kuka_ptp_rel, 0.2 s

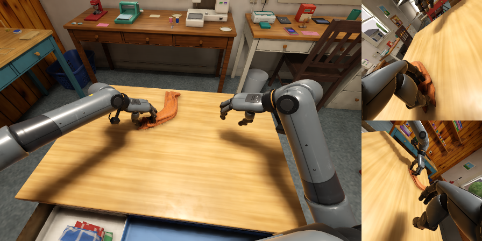R joints -3 29 13 134 59 -86 -33, 478 -275 235, 24 2 -97, 61 77 17, 46, tips 16 16 124, 26 78 125, 6 78 125, -13 41 67. L joints 59 45 -66 89 88 -45 -29, 618 37 133, 7 -4 -100, -27 96 -6, 37, tips 17 -19 124, 26 -72 124, 6 -73 124, -13 -40 67. Torso joints 591. Base. Head -12 49. Camera 126 -15 678, 65 -13 -75, -20 -98 0

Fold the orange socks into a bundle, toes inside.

R: GRIP(46.1)
L: PTP_REL {A1 0.21, A2 -0.57, A3 -0.05, A4 -0.53, A5 -0.12, A6 -0.05, A7 0.09}
L: GRIP(29.6)
L: SET_thumb({thumb_x -0.8, thumb_y -1.5, thumb_z 0.1})
L: SET_index({index_x -0.4, index_y 3.1, index_z 0.3})
L: SET_middle({middle_x 0.0, middle_y 2.9, middle_z 0.0})
